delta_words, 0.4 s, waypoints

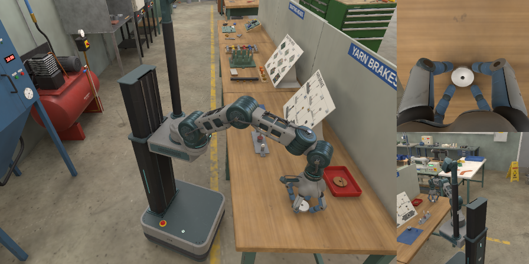R 373 805 570, 0 100 0, 74 0 68, 63, tips 0 -42 157, 40 0 157, 0 40 157, -39 0 157. Base. Camera 827, -3 61 79, 100 4 0

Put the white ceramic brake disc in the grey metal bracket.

R down 5 tipaway 0 open 2t500502500i499500501m500500501r499500501 B500500500
